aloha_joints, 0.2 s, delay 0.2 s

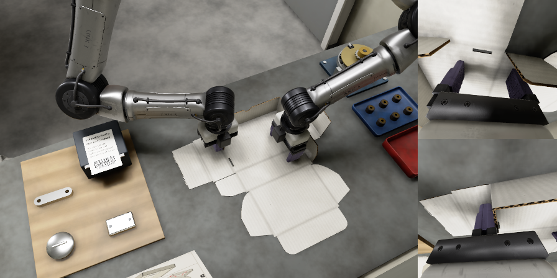R joints 10 32 -57 117 25 -94 62, 279 -129 25, 0 0 -100, 1 100 0, 0. L joints 65 19 -119 101 56 -61 6, 355 51 15, 0 0 -100, 100 -2 0, 83. Torso joints 468. Base. Camera 715 -378 866, -46 24 -85, 43 90 2
[1.139, 0.327, -2.085, 1.755, 0.974, -1.067, 0.108, 0.89, 0.166, 0.557, -0.998, 2.048, 0.437, -1.647, 1.082, 0.00, 0.468, 0.000, 0.000, 0.000]

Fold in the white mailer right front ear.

[1.126, 0.322, -2.089, 1.733, 0.968, -1.053, 0.104, 0.89, 0.191, 0.473, -1.023, 2.010, 0.409, -1.687, 1.099, 0.00, 0.467, 0.000, 0.000, 0.000]
